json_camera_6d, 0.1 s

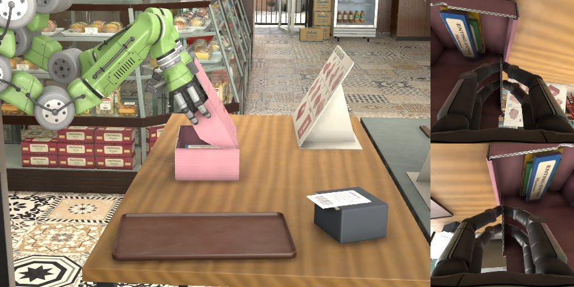R -37 -70 1752, 48 84 23, 8 -31 95, 0, tips 19 -5 145, 18 7 145, -18 7 145, -18 -5 145. L -39 -126 1966, 49 84 23, -8 -22 97, 0, tips 19 4 146, 18 -8 146, -18 -6 146, -18 5 145. Base. Camera 571, 0 -96 -27
{"right": {"position": [-0.037, -0.070, 1.752], "rotation": [-0.871, 0.442, 0.213, 0.076, -0.306, 0.949], "gripper": 0.000, "thumb": [0.019, -0.005, 0.145], "index": [0.018, 0.007, 0.145], "middle": [-0.018, 0.007, 0.145], "ring": [-0.018, -0.005, 0.145]}, "left": {"position": [-0.039, -0.126, 1.966], "rotation": [-0.869, 0.492, 0.042, -0.080, -0.224, 0.971], "gripper": 0.000, "thumb": [0.019, 0.004, 0.146], "index": [0.018, -0.008, 0.146], "middle": [-0.018, -0.006, 0.146], "ring": [-0.018, 0.005, 0.145]}, "base": [0.000, 0.000, 0.000]}

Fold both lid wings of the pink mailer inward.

{"right": {"position": [-0.048, -0.052, 1.757], "rotation": [-0.780, 0.574, 0.249, 0.068, -0.318, 0.946], "gripper": 0.000, "thumb": [0.019, 0.027, 0.122], "index": [0.018, -0.036, 0.108], "middle": [-0.018, -0.038, 0.108], "ring": [-0.018, 0.038, 0.108]}, "left": {"position": [-0.051, -0.109, 1.971], "rotation": [-0.781, 0.620, 0.077, -0.073, -0.213, 0.974], "gripper": 0.001, "thumb": [0.019, -0.029, 0.121], "index": [0.018, 0.038, 0.107], "middle": [-0.018, 0.039, 0.107], "ring": [-0.018, -0.037, 0.109]}, "base": [0.000, 0.000, 0.000]}
